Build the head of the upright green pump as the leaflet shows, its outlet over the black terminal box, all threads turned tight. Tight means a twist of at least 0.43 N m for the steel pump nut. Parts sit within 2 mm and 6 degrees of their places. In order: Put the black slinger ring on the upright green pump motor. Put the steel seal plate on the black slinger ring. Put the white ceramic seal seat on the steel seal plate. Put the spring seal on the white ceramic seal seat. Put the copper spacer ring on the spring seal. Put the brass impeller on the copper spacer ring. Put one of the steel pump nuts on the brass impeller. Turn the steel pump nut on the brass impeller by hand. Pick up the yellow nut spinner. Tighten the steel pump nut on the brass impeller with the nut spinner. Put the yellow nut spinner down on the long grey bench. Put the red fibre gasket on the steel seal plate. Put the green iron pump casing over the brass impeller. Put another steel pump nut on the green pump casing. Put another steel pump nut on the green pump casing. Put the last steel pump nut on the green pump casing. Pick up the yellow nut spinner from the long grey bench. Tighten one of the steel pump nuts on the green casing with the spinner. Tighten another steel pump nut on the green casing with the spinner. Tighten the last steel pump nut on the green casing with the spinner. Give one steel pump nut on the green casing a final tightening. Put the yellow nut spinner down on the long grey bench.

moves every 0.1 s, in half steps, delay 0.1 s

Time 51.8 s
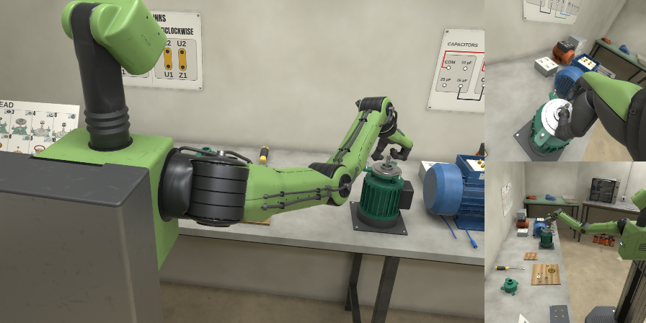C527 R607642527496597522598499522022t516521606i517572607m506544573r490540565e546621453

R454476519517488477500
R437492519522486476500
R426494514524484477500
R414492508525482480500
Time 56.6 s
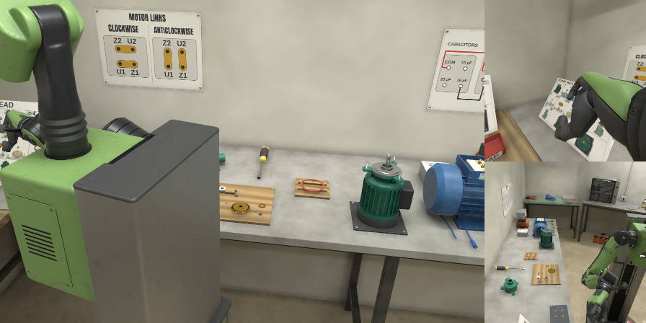C527 R322629515432571516468451581023t516520606i517574607m506544574r490540566e415658485

B500500566
R502500501 B500500563
B500500558
B500500553
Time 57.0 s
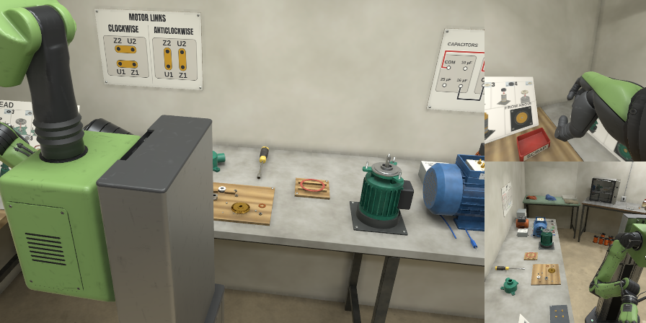C527 R303629493430571504454451574023t516520606i517574607m506544574r490540566e402658480

B500500546
B500500541
B500500536
R502500501 B500500531
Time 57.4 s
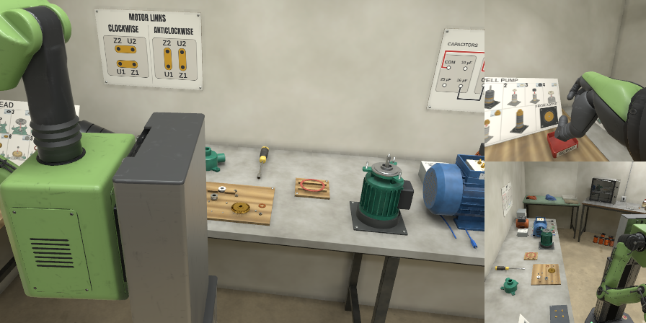C527 R289629473430571495445450567023t516520606i517574607m506544574r490540566e389658473

B500500524
B500500518
R501500503 B500500511
B500500505
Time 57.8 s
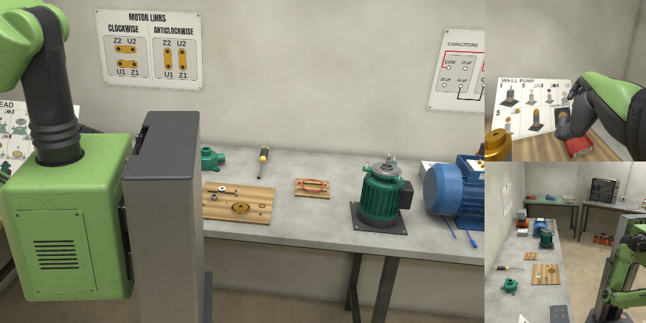C527 R284629461430571489440450563023t516520606i517574607m506544574r490540566e383658469

B496500501
B486500500
R503498499 B474500500
B463500499
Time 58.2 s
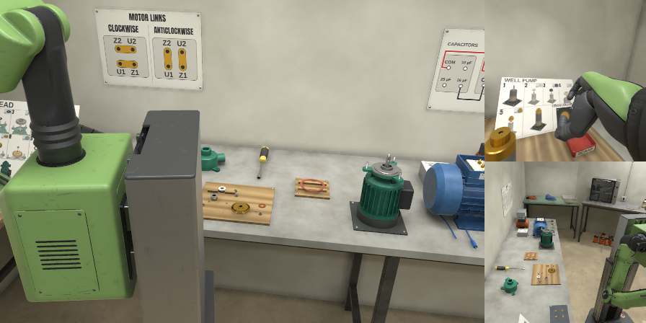C527 R284629460431571489439451562023t516520606i517574607m506544574r490540566e385658469

B453500499
B445500499
B438500499
B434500499
